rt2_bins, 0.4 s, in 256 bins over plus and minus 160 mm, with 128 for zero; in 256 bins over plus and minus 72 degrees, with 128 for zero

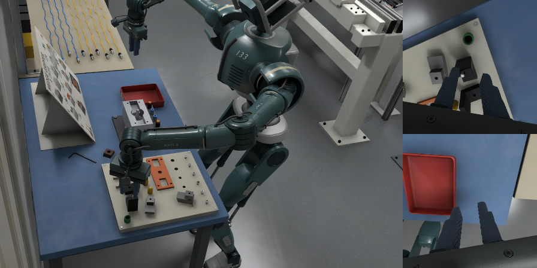R 392 -341 164, 1 0 -100, 29 -96 0, 24. L 572 345 95, -1 0 -100, 81 -58 0, 31. Base. Camera 821 1250 1155, -34 -68 -65, -93 34 13

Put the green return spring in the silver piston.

0 128 128 128 128 128 128 200 136 154 89 128 128 136 184 128 128 128
